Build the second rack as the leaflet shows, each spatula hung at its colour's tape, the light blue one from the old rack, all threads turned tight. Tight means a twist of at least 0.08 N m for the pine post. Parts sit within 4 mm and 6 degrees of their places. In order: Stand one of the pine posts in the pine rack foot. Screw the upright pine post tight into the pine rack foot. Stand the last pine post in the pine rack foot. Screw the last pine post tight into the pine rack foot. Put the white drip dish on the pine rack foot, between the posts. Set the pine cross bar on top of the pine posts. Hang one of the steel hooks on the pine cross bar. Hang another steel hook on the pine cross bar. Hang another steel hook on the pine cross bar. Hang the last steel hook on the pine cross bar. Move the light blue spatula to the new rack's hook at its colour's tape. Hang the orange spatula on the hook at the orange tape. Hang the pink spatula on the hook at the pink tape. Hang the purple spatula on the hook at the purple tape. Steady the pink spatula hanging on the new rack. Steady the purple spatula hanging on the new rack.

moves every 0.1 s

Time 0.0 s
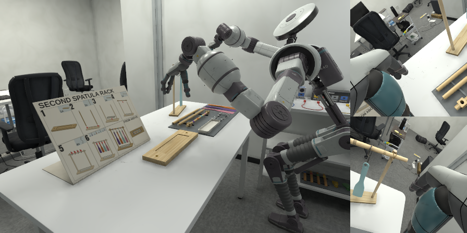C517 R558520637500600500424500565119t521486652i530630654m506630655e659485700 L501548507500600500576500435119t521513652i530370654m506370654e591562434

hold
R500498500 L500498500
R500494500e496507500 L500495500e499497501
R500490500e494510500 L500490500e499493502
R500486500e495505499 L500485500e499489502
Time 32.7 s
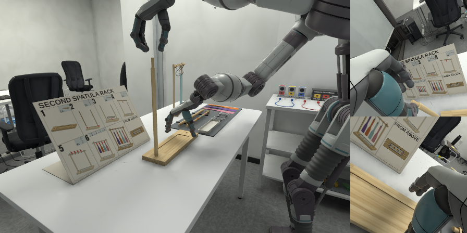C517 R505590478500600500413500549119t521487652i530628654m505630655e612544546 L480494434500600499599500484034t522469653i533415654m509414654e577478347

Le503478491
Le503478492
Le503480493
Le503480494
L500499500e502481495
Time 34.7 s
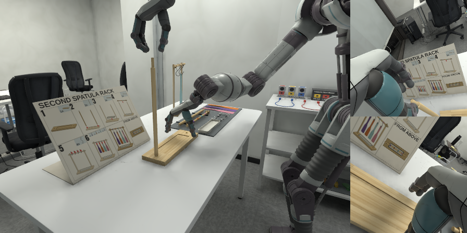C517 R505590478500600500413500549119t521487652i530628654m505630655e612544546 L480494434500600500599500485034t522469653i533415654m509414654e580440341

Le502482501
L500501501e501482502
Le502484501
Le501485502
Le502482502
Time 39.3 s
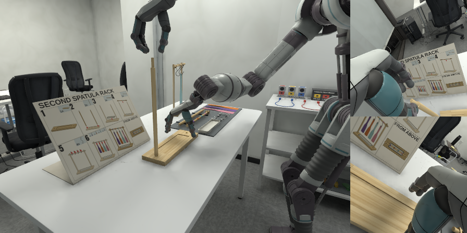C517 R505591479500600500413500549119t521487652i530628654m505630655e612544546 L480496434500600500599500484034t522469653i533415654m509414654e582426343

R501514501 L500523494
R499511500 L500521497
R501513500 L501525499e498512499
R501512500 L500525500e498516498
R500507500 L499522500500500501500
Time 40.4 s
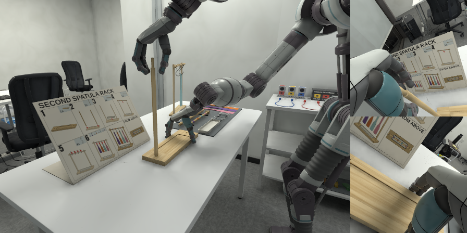C517 R505598479500600500413500549119t521487652i530628654m505630655e613545545 L480512432500600500599500484034t522469653i533415654m509414654e581436341

hold
Rt500506501i500499500m500499500
Rt500510502i500495501m500495500
Rt500509501i500497500
Rt500501500i500504499m500495500
Rm500495500
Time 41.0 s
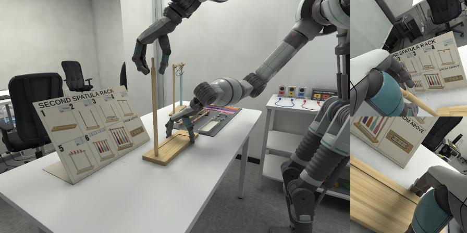C517 R505598479500600500413500549111t521492653i530624655m506625655e613545545 L480513432500600500599500484034t522469653i533415654m509414654e581436341

Rm500495500
Rm500495500
Rt500504501i500499500m500499500
Rt500512502i500494502m500498500
Rt500519502i500490502m500496500
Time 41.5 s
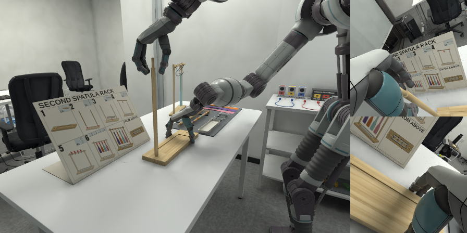C517 R505598479500600500413500549109t521494653i530625655m506622654e613546545 L480512432500600500599500484034t522469653i533415654m509414654e581436341

Rt500520502i500490502m500494500
Ri500491502m500491500
hold
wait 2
R500502500
R500504500
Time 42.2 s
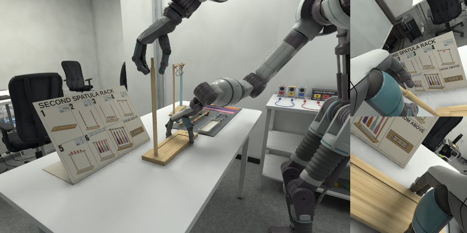C517 R505598479500600500413500549106t521497654i530624655m506622654e613545545 L480512432499600500599501484034t522469653i533415654m509414654e581436341

hold
hold
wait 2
Lm500501500
R501505500 Lt500496500i500503500m500504500
L499500500500501500500i500504500
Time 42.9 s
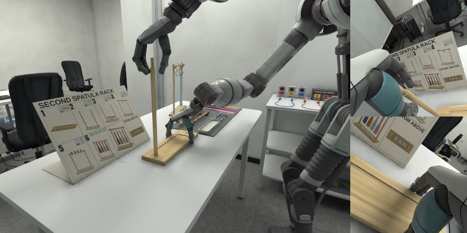C517 R505598478500600500413500549106t521497654i530624655m505622654e613546545 L480512432500600500599501484030t522467653i533416654m509417654e581436341

L499500500m500504500
R500505501500500500500 Lt500497500i500504500m500504500
L499500500500501500500i500504500m500504500
Lt500497500i500504500m500504500
Lt499497500i500504500m500504500
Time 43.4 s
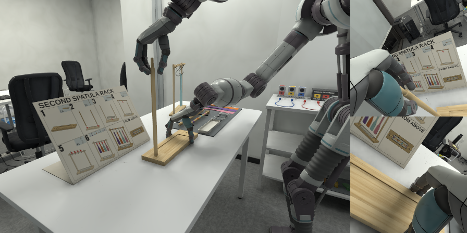C517 R505598478500600500413500549106t521497653i530624655m505622654e614546545 L480513432500600500598500483020t522463653i533422654m509423654e581436341

L500500500500501500500t499497500i500504500m500504500
L500500500500503500500t500497500i500504500m500504500
L499500500500513500500t500496500i500504500m500499500
L499500500500523500500i500504500
L499500499501528500500t500496500i500504500
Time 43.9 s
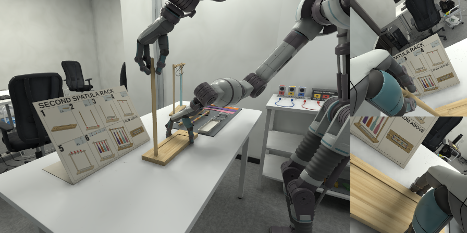C517 R505598479500600500413500549106t521497653i530624655m505622654e614546545 L480513432500600500592500460011t521458653i533428654m509424654e582437340

L499499499501529500500t500496500
L499499499501530500500e500500500
L498500500501530500500t500498499i500502499m500503499e495507503
L498499500500530500500t501489496i499506498m500507497e492519504
L499501499500531499500t502481493i498509497m500511496
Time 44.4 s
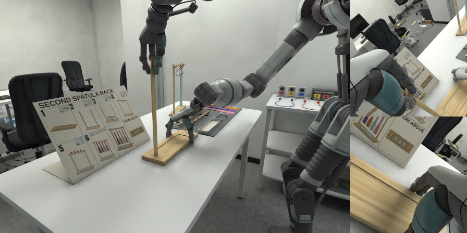C517 R505598479500600500413500549106t521497653i530624655m505622654e614546545 L480513432499600499556500417004t522453652i533433653m509425654e581441340

L498500499501533499500t502479492i498509497m499510496
L498500500501536500500m499511496
L498500501500539500500t501481493
L498499502500543499500
L498499502499548499500t500483494i499505498m500510496e464503539
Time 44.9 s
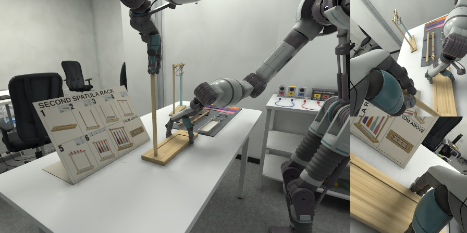C517 R505598479500600500413500549106t521497653i530624655m505622654e613546545 L480513431499600501487501401001t523452652i533435653m508426654e571447349

L498500502499550499500t500484494m500509496
L498500503499550499500t500485494i499504498e463500548
L499501502499550499500t499486495m500508497e466497550
L499500503498549499500t499486495i499503499e470493549
L499500504498543500500
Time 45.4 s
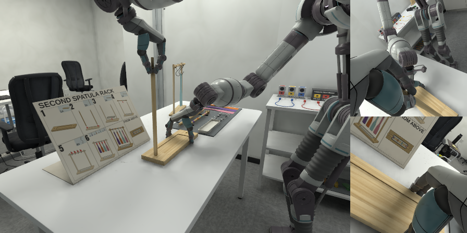C517 R505598479500600500413500549106t521497653i530623655m505622654e614545545 L479513432499600502413500450002t523453652i533435653m508426654e553446372

L500501503498534500500e484495530
L500500502498520499500
hold
Lt498487495i500503499m500507497
Li500502499
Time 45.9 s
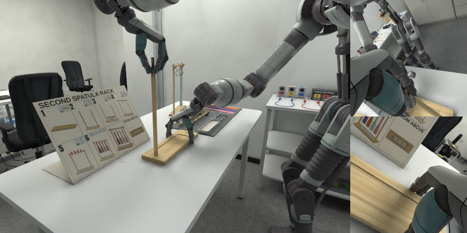C517 R505598479500600500413500549106t521497653i530623655m505622654e614545545 L479512432500600501404500472002t523453652i533435653m508427654e549445381

L499500500500500500500
hold
L500500501
hold
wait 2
Rt501517502i499491502m501491501 L499500500500500500500t497487496
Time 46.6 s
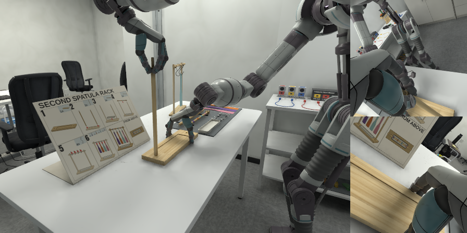C517 R505598479500600500413500549106t521497653i530623655m505622654e614545545 L479512432500600502404500473002t523453652i533435653m508426654e549445380

hold
hold
L500500501
Lt497489496m500507497
L501500502t499495499i500501500m500503499
L501501502498499500500t500501500i500499500m500499500
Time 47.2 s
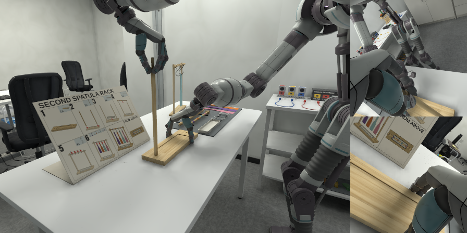C517 R505598479500600500413500549106t521496653i529623655m505622654e614545545 L479512432500600502404500473003t523454653i533435653m508426654e549445380

L501501502
L501501502498499500500m500499500
L500500501499490500500t499499499i500498500m500499500
L500500501499477499500t499500499i500497500m500498500
L501501500500464499500t499504499i500492500m500494500e515501472
